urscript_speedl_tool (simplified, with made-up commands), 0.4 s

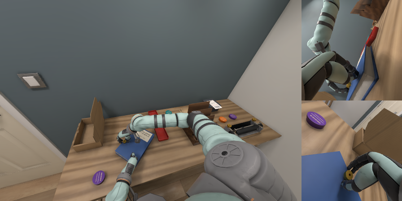R -135 599 345, 1 100 1, -100 1 4, 28, tips 13 19 104, 20 59 105, 5 60 105. L -72 603 251, -14 72 68, -40 59 -70, 0, tips 10 -38 103, 18 -40 105, 3 -42 106. Base. Camera 644, 3 61 79, 100 -5 0

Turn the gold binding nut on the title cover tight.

right: speedl(in_tool([-0.002, -0.001, -0.002, 0.00, -0.01, -1.42]), a=5)
right: rq_move(165)
right: set_thumb([0.000, 0.000, 0.000])
right: set_index([0.000, 0.000, 0.000])
right: set_middle([0.000, 0.000, 0.000])
left: speedl(in_tool([0.001, -0.001, 0.000, 0.00, 0.00, 0.00]), a=5)
left: rq_move(255)
left: set_thumb([0.000, 0.000, 0.000])
left: set_index([0.000, 0.000, 0.000])
left: set_middle([0.000, 0.000, 0.000])
set_base([0.000, 0.000, 0.000])
